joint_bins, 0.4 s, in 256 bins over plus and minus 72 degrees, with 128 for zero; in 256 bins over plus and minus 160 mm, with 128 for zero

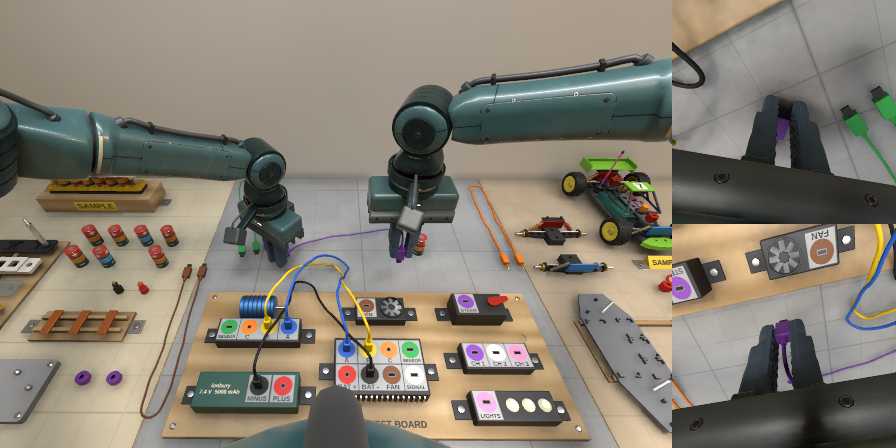R joints 106 28 -112 99 102 -75 67, 458 -100 921, 0 -1 -100, 0 100 -1, 12. L joints 97 19 -123 77 105 -62 14, 526 112 821, 0 -1 -100, 62 78 -1, 12. Torso joints 363. Base. Head 0 43. Camera 113 1 1296, 73 0 -68, 0 -100 0

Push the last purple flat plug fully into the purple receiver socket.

132 154 124 147 122 127 122 0 143 139 129 152 122 137 142 0 128 128 128 128 128 128
